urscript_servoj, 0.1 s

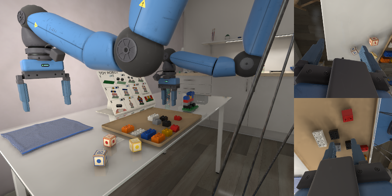R joints -12 6 99 0 -105 93, 461 -134 104, 0 0 -100, -99 -16 0, 41. L joints 20 19 96 0 -115 -20, 508 372 183, 0 0 -100, 0 -100 0, 94. Torso joints 714. Base. Camera -17 484 276, 70 -69 -19, -70 -71 -3
servoj([-0.2123, 0.1001, 1.7299, -0.0036, -1.8293, 1.6210]) # right
rq_move(143) # right
servoj([0.3507, 0.3293, 1.6721, -0.0007, -2.0018, -0.3510]) # left
rq_move(0) # left
set_torso([0.714])
set_base([0.000, 0.000, 0.0000])

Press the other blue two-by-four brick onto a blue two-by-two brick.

servoj([-0.3458, 0.1006, 1.7001, 0.0036, -1.7971, 1.7534]) # right
